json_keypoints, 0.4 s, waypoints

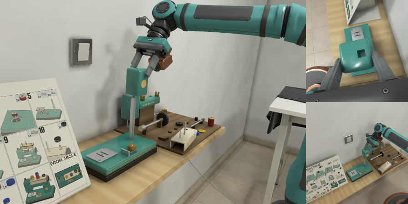R 537 240 278, -6 59 -81, 100 10 0, 54. Base. Camera -19 846 405, 61 -75 -27, -76 -65 7
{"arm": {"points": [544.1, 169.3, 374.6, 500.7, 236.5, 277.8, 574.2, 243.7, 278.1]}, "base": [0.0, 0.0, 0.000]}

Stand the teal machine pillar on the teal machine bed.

{"arm": {"points": [544.5, 168.4, 268.1, 506.5, 236.2, 171.3, 569.1, 242.4, 171.6]}, "base": [0.0, 0.1, 0.000]}
